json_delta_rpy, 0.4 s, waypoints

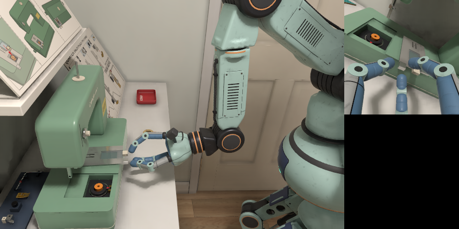R 461 273 95, 89 36 -28, 37 -93 -1, 26, tips 0 -21 147, 18 10 146, -18 10 147. Base. Camera 226 793 576, 22 -83 -52, -96 -29 5

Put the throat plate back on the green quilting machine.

{"arm": {"position": {"x": 21.1, "y": 5.1, "z": -14.8}, "rotation": {"roll": -0.3, "pitch": -0.1, "yaw": 2.2}, "thumb": {"thumb_x": 0.0, "thumb_y": -0.2, "thumb_z": 0.1}, "index": {"index_x": 0.0, "index_y": -0.3, "index_z": 0.0}, "middle": {"middle_x": 0.1, "middle_y": 0.0, "middle_z": 0.0}}, "base": {"forward": -0.2, "left": 0.1, "turn_left": 0.0}}
